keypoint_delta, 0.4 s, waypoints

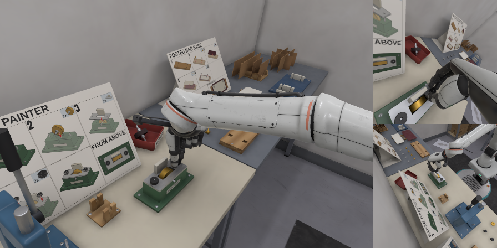R 14 558 662, 0 100 0, 12 0 99, 15, tips 23 47 176, 35 79 177, 9 88 179, -15 61 79, -32 59 72. Camera 643, 4 54 84, 100 -8 0

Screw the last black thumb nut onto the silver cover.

R503500501498501471505501528t498485500i499521500m500510499r501496507l501497505
